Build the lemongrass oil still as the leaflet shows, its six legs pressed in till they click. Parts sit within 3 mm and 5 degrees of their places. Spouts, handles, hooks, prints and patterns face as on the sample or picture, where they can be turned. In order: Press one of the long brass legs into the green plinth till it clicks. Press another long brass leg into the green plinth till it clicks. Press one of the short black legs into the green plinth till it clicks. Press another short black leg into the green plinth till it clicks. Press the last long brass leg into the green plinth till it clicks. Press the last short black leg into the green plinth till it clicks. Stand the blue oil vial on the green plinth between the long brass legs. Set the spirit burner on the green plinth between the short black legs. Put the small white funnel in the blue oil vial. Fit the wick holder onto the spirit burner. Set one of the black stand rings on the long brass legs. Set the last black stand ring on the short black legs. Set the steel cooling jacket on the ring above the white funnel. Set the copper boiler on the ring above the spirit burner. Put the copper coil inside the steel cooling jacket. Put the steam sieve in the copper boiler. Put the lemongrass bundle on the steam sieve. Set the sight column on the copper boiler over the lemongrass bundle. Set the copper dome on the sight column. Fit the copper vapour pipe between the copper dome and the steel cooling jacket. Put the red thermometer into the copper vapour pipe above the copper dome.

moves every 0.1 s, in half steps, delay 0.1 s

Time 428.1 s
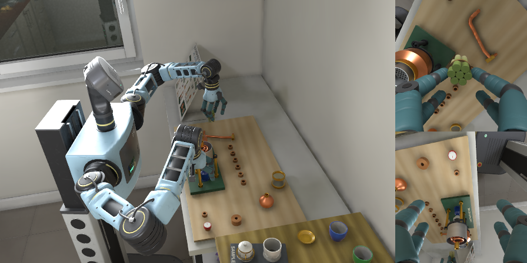C534 R482706495500594534400500500099t519442631i519557631m481558631r481442631e454674408 L499719608502600501570498571028t520520631i519476632m481469631r481530631e434685643

L426468388497490501500
L433480399499490502500
L449496421
L464508445
L479512469
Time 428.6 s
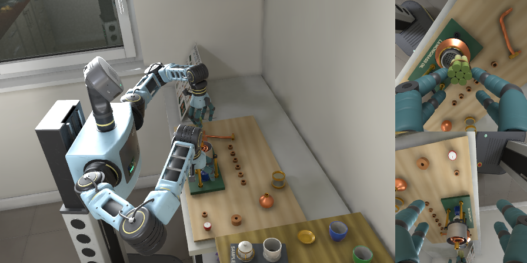C534 R482706495500594534400500500099t519442631i519557631m481558631r481442631e454674408 L487715588501600501566498575028t520520631i519476632m481469631r481530631e438685642

hold
hold
L497500497
hold
hold
L500504500497500501500
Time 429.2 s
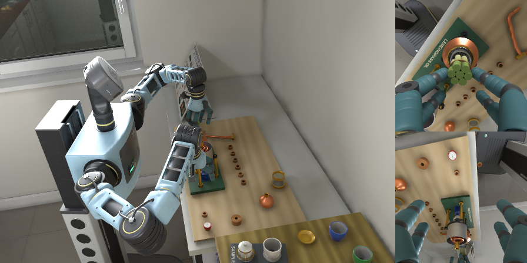C534 R482706495500594534400500500099t519442631i519557631m481558631r481442631e453674408 L485716585501600501565499576028t520520631i519476632m481469631r481530631e439685642

L499510502
L499514502
L499514502
L498514499
L498512499
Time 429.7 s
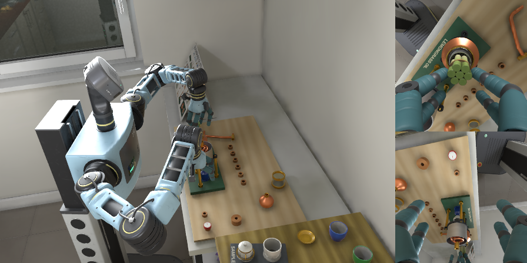C534 R482706495500594534400500500099t519442631i519557631m481558631r481442631e453674408 L485719586500600500565500576028t520520631i519476632m481469631r481530631e438685642

L498512499
L498512499
L498512499
L498514499
L498514499
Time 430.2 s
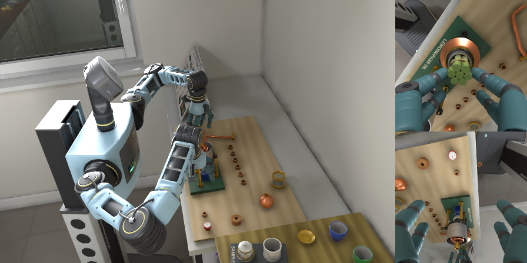C534 R482706495500594534400500500099t519442631i519557631m481558631r481442631e453674408 L485721586500600500565500576028t520520631i519476632m481469631r481530631e438685642

L498514499
hold
hold
hold
L497500497
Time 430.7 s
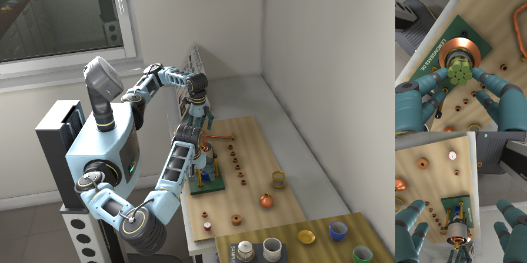C534 R482706495500594534400500500099t519442631i519557631m481558631r481442631e453674408 L485723586500600500565500576028t520520631i519476632m481469631r481530631e437686643

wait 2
L498500499t499502500i500502500
Lt500501500i500501500
Li500499500m500499500r500501500
Lt500502500i500496500m500496500r500504500
Lt500504500i500494500m500494500r500506500
Lt500514500i500489500m500491500r500509500
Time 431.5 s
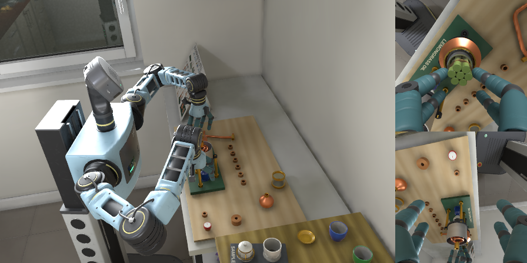C534 R482706495500594534400500500099t519442631i519557631m481558631r481442631e453674408 L485724586500600500565500576031t520522632i519475632m481469631r481531631e437686642

Lt499512500m500496500r500504500
Li500494499m500501500r500500499
Li500498499
Lr500498500
hold
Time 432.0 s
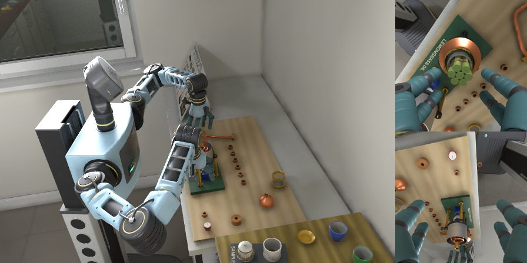C534 R482706495500594534400500500099t519442631i519557631m481558631r481442631e453674408 L485724586500600500565500576055t519536632i519465631m481464631r481535631e437686643

hold
L499498497
L507494492
L520490486499498497500
Re500500500 L545494473e555506483
L569502460497496497500
L592514447498494495500
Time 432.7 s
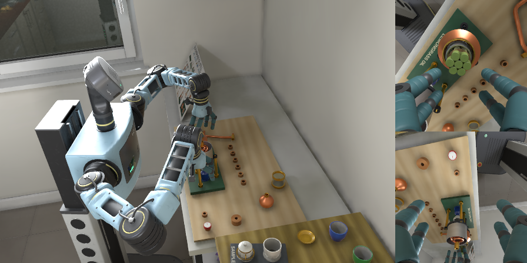C534 R482706495500594534400500500099t519442631i519557631m481558631r481442631e453674408 L490723583500600499565501576055t519536632i519465631m481465631r481535631e441686641

L606522437496492494500
L612528432496492492500
L615532429494492492500
L615536429495492490500
L615538429495492490500
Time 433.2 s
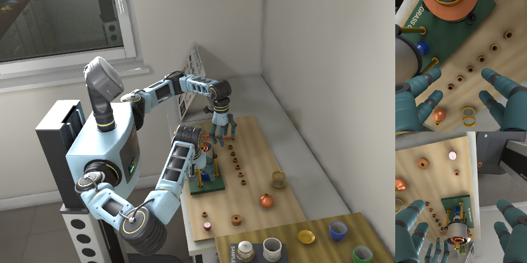C534 R482706495500594534400500500099t519442631i519557631m481558631r481442631e453674408 L511728571503600496561501579055t519536632i519465631m481465631r481535631e460690631

L614540431495492490500
L616540432495492490500
L616542432495492490500
L614544431495492490500
L614546431495490490500
